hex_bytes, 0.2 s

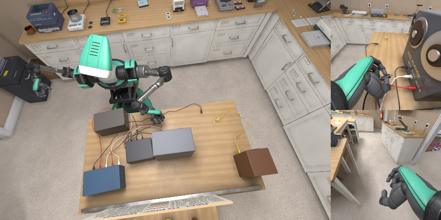R -975 956 609, 42 88 -24, -49 -1 -87, 14, tips 17 26 107, 17 68 107, 6 43 74, -10 40 66, -21 39 60. L -95 1012 373, 23 79 -57, -91 -2 -41, 2, tips 17 -34 108, 19 -56 108, 7 -45 63, -10 -42 56, -22 -42 51. Base. Camera 1110, -5 90 43, 100 5 0

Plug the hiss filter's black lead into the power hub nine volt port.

800800800800800800DB38008008008008008008008008008008008008008008007ED8288147D87F4804FED800800800800800800800800800800800800800800800800800800
